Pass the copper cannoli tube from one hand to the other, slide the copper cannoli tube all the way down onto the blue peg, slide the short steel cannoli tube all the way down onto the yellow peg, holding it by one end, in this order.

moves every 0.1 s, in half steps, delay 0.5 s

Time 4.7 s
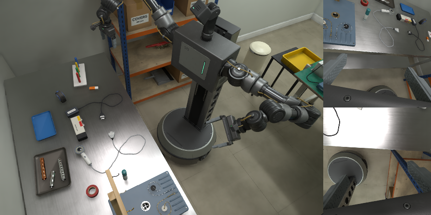C552 R427743566500600500430500572110e467659613 L571738393422563504482472594110e681715409

hold
B502500503
B506500511
B512500523
L500502496 B518501534
R498500492 B524501544
B529501551
L502500499 B533502559
B536502567
R501500497 B540503572
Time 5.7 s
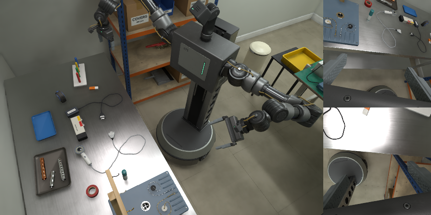C552 R421743548500600500425500566110e459659602 L578738388422563497474473593110e686715412

B541503574
B542503576
L503500501 B543503577
B541503575
B541503574
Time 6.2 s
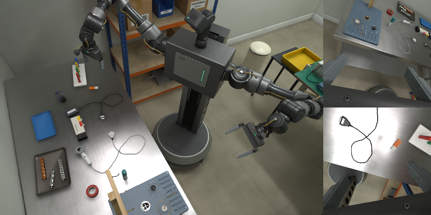C552 R411743492500600500411500545110e435659555 L603737376425563478452473583110e701715425

B538503568
B534502562
B530502554
B526502546
R499498505 L499498503 B521501537
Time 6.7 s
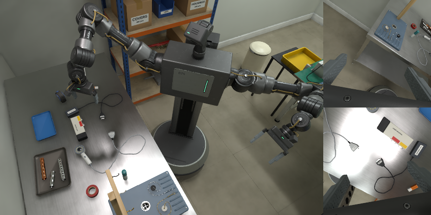C552 R417743426500600500402500517110e422658493 L635738370435563457430472566110e714715446

L498500501 B515501525
B509501515
R497500506 L497498502
hold
hold
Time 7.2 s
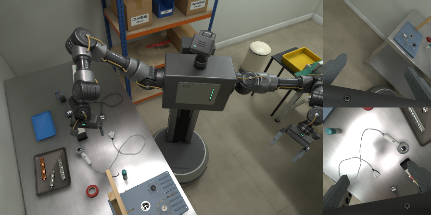C552 R431742386500600500400500499110e424658450 L655738370443563446420472553110e720715461

hold
hold
hold
hold
hold
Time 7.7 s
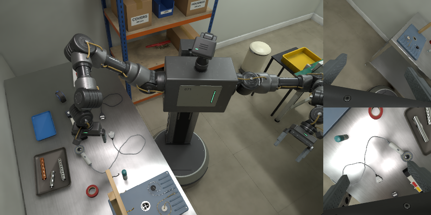C552 R432742384500600500400500498110e424659445 L656738371444563445419473552110e720715462

R481510504497498499500 L489500497504498502500 B500500500
R460522507492494498500 L479502492506498506500
R434536514487490498500 L462504487510496508500
R415546517485488497500 L450504486513496511500
R404550519484488496500 L439504483514494512500
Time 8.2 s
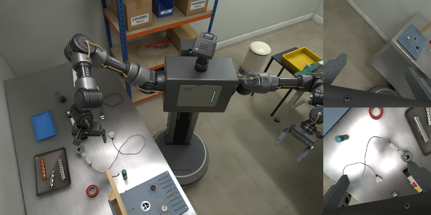C552 R432743383500600500400500498110e424659445 L656738371444563445419472551110e720715462

R402548518483488498460 L436506478517494513460
R403546520481488500460 L436508478518492515460
R403546520484488500460e477548548 L436508478518492515460
R401546521484488500460e485538537 L435506480520492514460
R401546521482490501469 L434506479520494514463
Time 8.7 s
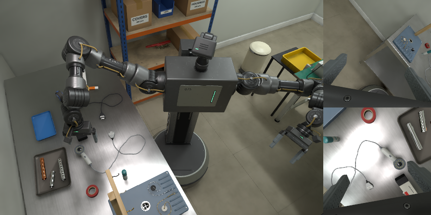C552 R415752387504599489401503489110e414671455 L647739367441563449420461545110e720718451

R401546521482490501500 L433506477519494512500
R401546521482488501500 L434508479519492512500
R401548521480488502500 L434506479519492512500
R403552520480488502500 L437506479519494512500
R406554518479488501500 L442504481518494510500
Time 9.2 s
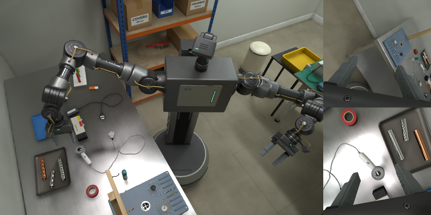C552 R388765392507596473403501477050e408684466 L628741361435563457424443531070e715724430

R408558517478488502500 L449506484517494509500
R414560516477488504500 L460504487514496508500
R423562515477488504500 L472502491509496507500
R440554512481490504500 L486500496504498502500
R458542508486494504500
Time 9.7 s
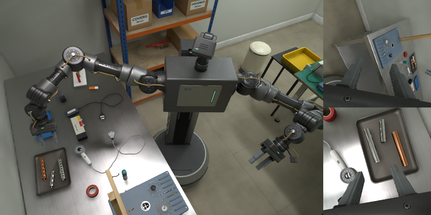C552 R365777396511591460405497468050e404696467 L613742356432563463429432517050e706727412

R477522504492496502500 L502500499
R491506501
hold
hold
hold
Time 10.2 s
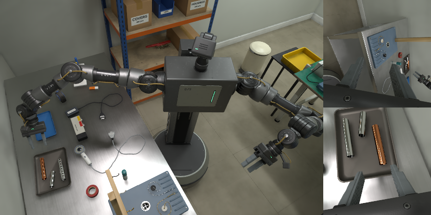C552 R347792399514582445409489460050e401713461 L607743353430562465431428510050e701728406

R503512485500502500485
R507526468
R511544452500502500500
R511554447
R509556455
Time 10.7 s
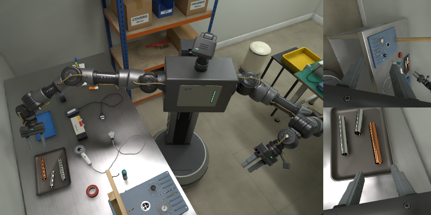C552 R347792399514582445409488459050e401714459 L607743353430562465431428511050e701728406

R506550471
R503540482
R502530487501500502500
R500518493
hold
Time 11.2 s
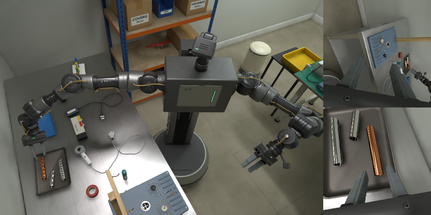C552 R349803389513582444409488460035e401724451 L607743353430562465431428510050e701728406

hold
R501498502500500500464
hold
hold
hold
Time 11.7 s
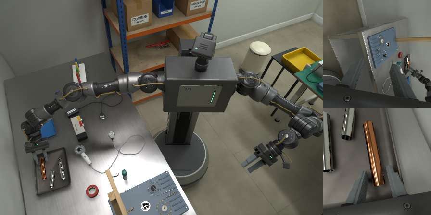C552 R350810386513582445409488460035e402730446 L607743353430562465431428511050e701728406

hold
hold
R500476500 L489500502501500502500
R503450501 L478502502
R521426497498498497500 L463504503504498502500
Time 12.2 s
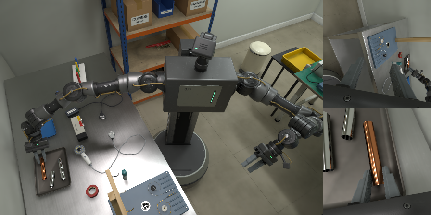C552 R350810386513582445409488460021e402730447 L607743353430562465431428511050e701728406

R545418494498492492500 L451504503e470498464
R577430489497486488500 L439504503505498501500e464494459
R604448483496480481500 L432504503506498503500e456498454
R619464481496480481500 L429506505506498503500
R622470482496480481500 L429504505504498502500
R624476482496482481500 L430504504504498502500
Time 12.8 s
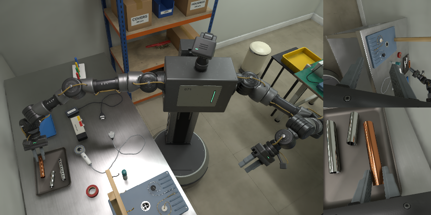C552 R354797385515582444409489459021e401721453 L600744354429562466432427509050e697728401

R622478482497484483500 L430504504505498504500
R621478480495484484500 L429506505506498503500
R619480481496486486500 L430506504506498503500
R621482480496486486500 L430504504505498504500
R621482480496486486500 L430504504505498504500
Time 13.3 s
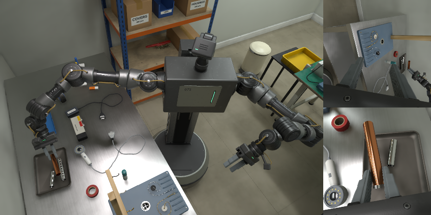C552 R382787381535577446416500445021e401712465 L582745354429562468433425504050e684728389

R619482481496488486500 L431504506505498501500
R619482481496488486500 L431506506505498501500
R619484481496488489500 L430506504505498504500
R619484481496488489500 L430506504505498504500
R619484481496488489500 L432504503505498501500
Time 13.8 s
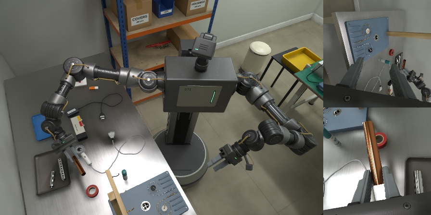C552 R413782376550570450424508435021e401711470 L563746355427561470436423499050e669729379

R621482480495488487500 L433504505505498501500
R618482479496488486500 L438504504504498502500
R618482479496488486500 L445504505504498502500
R617482482496488489500 L460502503504500502500
R618482484496488489500 L473500502
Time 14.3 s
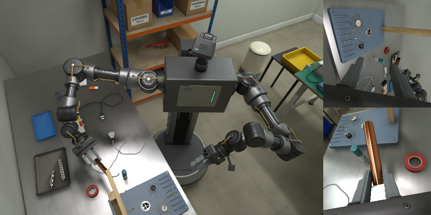C552 R444778372562563453432513428021e401713467 L545748356426561472437422494050e652729372

R617482482495488487500 L487500501501500502500
R615480483495488487500 L496500500
R615480483495488487500
R608480483495488487500
R587482486496490489500
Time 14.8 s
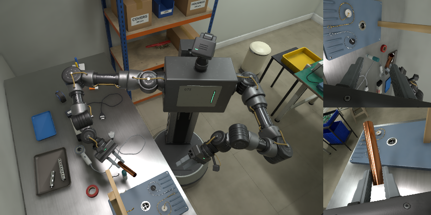C552 R471774368572555458441517421021e401720454 L533749356426561474439422491050e640729369

R567486491497492490500e514520450
R535490496e508508474
R512496500e502500492
hold
hold
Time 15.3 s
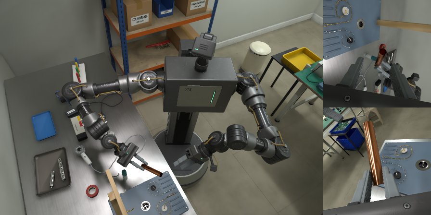C552 R500769363582545464452520415021e404729436 L532749357425561473439421490050e639729369

hold
L483512494500500500492
L464526486
L450540483
L445544481499500498500
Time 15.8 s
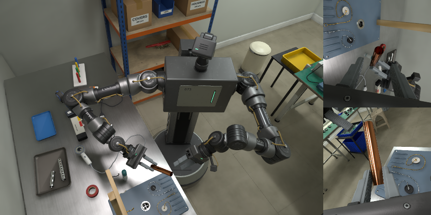C552 R506768363584542466455520413021e405730433 L532749357425561473439421490050e639729369

L451540485
L462528487
L480516493
hold
hold
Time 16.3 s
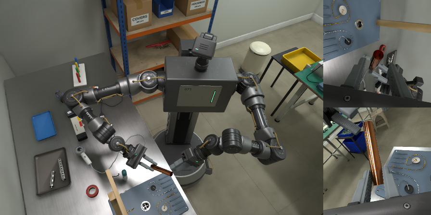C552 R506768363584542466455520413021e405730433 L523756353426562474438422491042e631734369

L501500502500500500460
L500500500500500500460
L500500500500500500460
L500500500500500500469
hold
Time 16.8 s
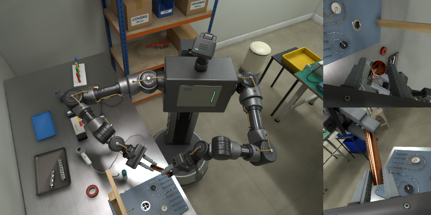C552 R506768363584542466455520413021e405730433 L518760351426562474438422491042e627737369

hold
hold
hold
R500500500500500500525
hold
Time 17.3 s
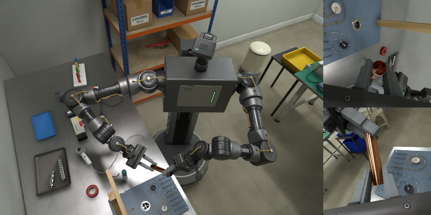C552 R506768363584542466455520413021e405730433 L518760351426562474438422491021e627737369

hold
hold
hold
hold
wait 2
R485490506
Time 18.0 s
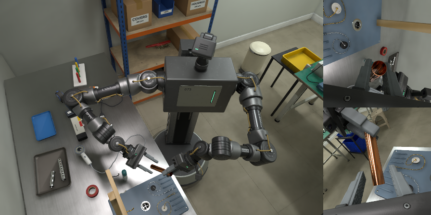C552 R506768363584542466455520413046e405730433 L518760351426562474438422491021e627737369

R466482513 L503498501
R446476518501504506500 L511492503
R435478520502506515500 L520492502499498498500
R439486510504510523500 L533504492496494493500
R449496495506512529500 L542520480496490489500
R451504485508514533500 L544534472496490486500
R452508482508514533500 L539538472496492486500
R449508481506514534500 L531532477496492489500
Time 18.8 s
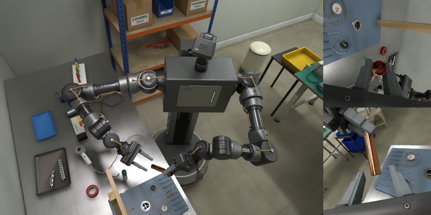C552 R494763366580548463451518415046e402724442 L520759352427562472438422491021e628736369

R448506482506516534500 L521520485498494492500
R448506482506516534500 L512510493
R452506482507514531500
R461504486505510525500
R472502491504508519500 L500500500
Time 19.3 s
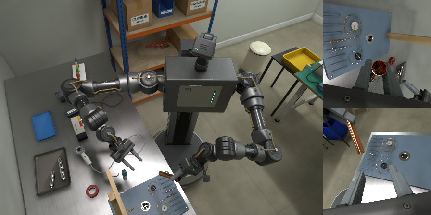C552 R481764362559569458437506423046e402722441 L530767346436569465430429488021e633736369

R485500497503506512500
hold
hold
hold
hold
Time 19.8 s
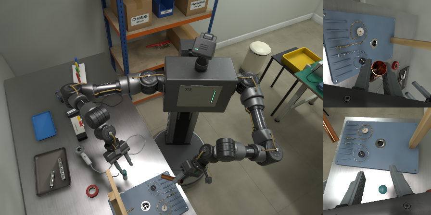C552 R472765359539581456430495429046e404721433 L531768345437569464430430488021e633736369

R500500500 B500500498
B500500494
B500500488
B500500484
B500500480
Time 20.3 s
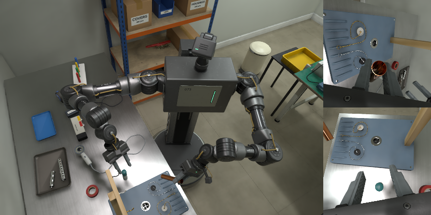C552 R471765359537582456429494430046e405721432 L531768345437569464430430488021e633736369

R498500501 B500500476
B500500471
L498500501 B500500467
B500500463
B500500459
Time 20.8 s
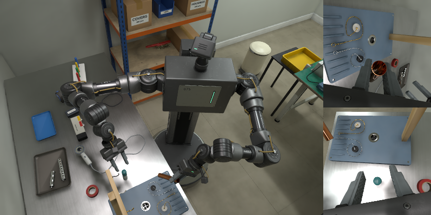C552 R466765363534582454426494433046e403721439 L525768346436569467429430491021e628736366

R499500503 B500500454
B500500451
B500500447
B500500444
B500500440
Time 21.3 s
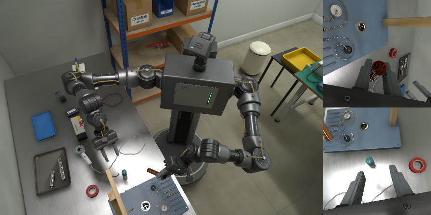C552 R451765377528582450418494444046e399721461 L507768352432569476429430500021e612736358

B500500437
B500500434
L499498503 B500500431
B500500428
B500500427
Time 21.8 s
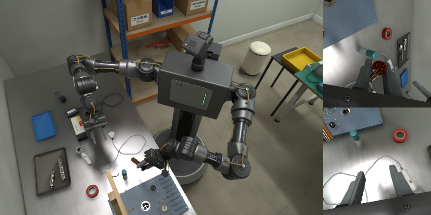C552 R430765405516582445407494464046e399721494 L480768368428569492431430517021e586736350

B500500424
R501498502 B500500423
B500500421
B500500419
B500500418
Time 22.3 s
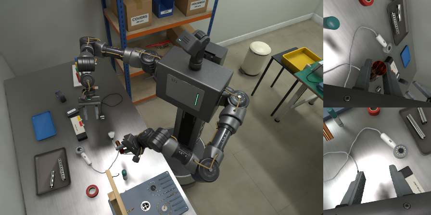C552 R416766438502582443401494488046e409721537 L455768391429569510437430533021e551736348

B500500416
B500500415
R501500502 B500500416
B500500415
B500500413
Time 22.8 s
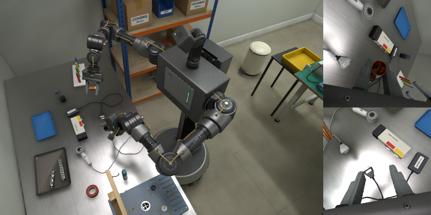C552 R411765484485582445402494518046e433721580 L433768427435569531450430551021e512736357

B500500413
B500500413
B500500415
B500500415
B500500416
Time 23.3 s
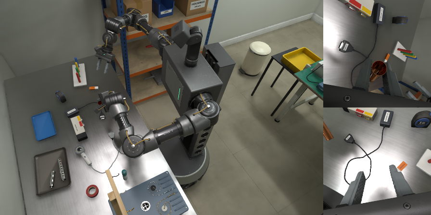C552 R422765537466582454415494552046e473721616 L423768475450569552471430565021e475736379

B500500417
B500500419
B500500422
B500500422
B500500425
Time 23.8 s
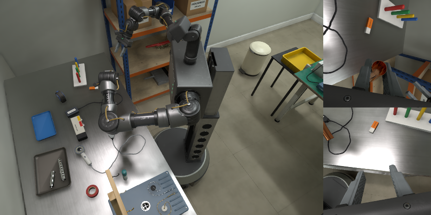C552 R445765574454582466433494574046e522721637 L428768515468569564491430571021e447736412

B500500428
R499500498 B500500429
B500500433
B500500436
B500500439
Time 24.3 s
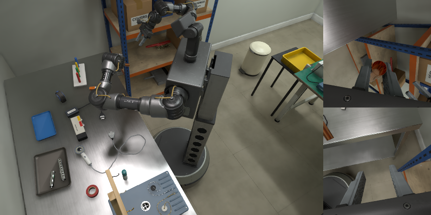C552 R482765606446582482461494592046e571721641 L447768556490569571515430570021e432736448

B500500442
B500500445
R499498498 L499500498 B500500449
B500500454
B500500457
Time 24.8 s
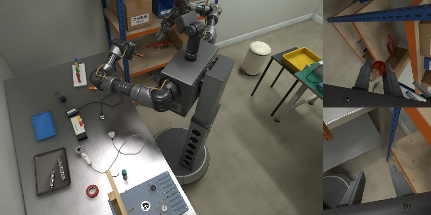C552 R513766620443582495483494598046e611721633 L467768580507569572530430565021e429736482

B500501461
B500501464
B500501469
R497500499 L497498499 B500501473
R497500499 B500501477
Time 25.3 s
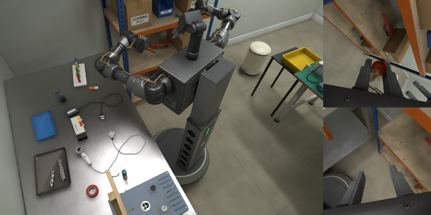C552 R543765627443582507503494600046e639721620 L490768596521569569543430557021e432736506

B500501482
R497500499 L499500498 B500501487
B500501491
hold
hold
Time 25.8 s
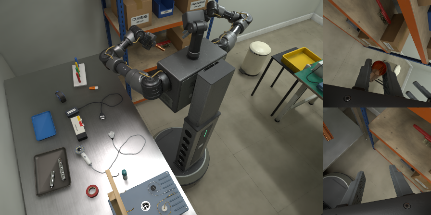C552 R558765628444582512513494599046e655721610 L502768603528569566548430553021e436736521

hold
L500498500 B500500500
R500492500e500492500 L500490500e500492500
R500478500e500478500 L500478500e500478500
R500462500e500464500 L499464498e500464500
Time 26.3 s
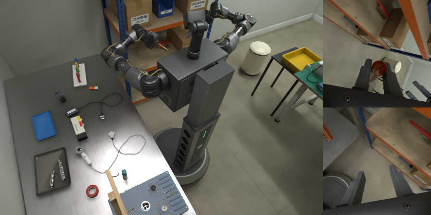C552 R562765628445582514516494598046e659721608 L505768604530569566550430551021e437736524

R501450497e498458501 L501452497e501454502
R499446498e498454501 L501446497e501450502
R499452498e498456501 L502452499e501452502
R500458500e500458500 L500458500e500458500
R500460500e500460500 L500460500e500460500
R500458500e500458500 L500458500e500458500
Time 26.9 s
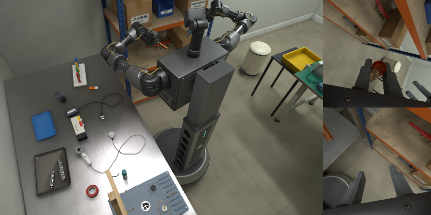C552 R562760628445582514516494598046e659714608 L505762604530569566550430551021e437729525

R500458500e500458500 L499458498e500458500
R499460498e500460500 L499460498e500460500
R500462500e500462500 L500462500e500462500
R500460500e500462500 L500460500e500462500
R500462500e500462500 L500462500e500462500
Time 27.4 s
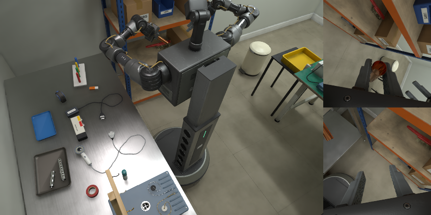C552 R562747628445582514516494598046e658703608 L505749604530569566550430551021e437717525

R499464498e500464500 L500466500e500466500
R499474498e502468499 L499474498e499472498
Re503478498 Le501484497
hold
hold
